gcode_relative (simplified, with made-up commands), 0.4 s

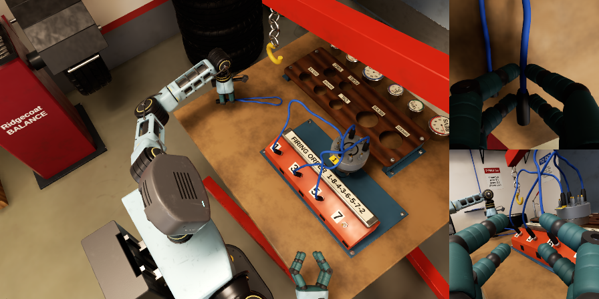R 307 -188 173, 55 79 28, 84 -52 -18, 30, tips 18 -23 131, 19 23 131, -19 23 131, -19 -23 131. L 471 491 78, 1 -2 -100, -54 -84 1, 3, tips 18 7 132, 19 -12 132, -19 -14 131, -19 11 131. Base. Camera 81 -326 1215, 19 48 -86, 83 -55 -12

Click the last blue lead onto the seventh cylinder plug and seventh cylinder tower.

T1 G91 G1 X0.0 Y0.0 Z0.0 A0.0 B0.0 C0.0 S30.1
T2 G91 G1 X-40.2 Y-31.8 Z78.7 A-4.1 B-1.5 C-12.0 S0.0
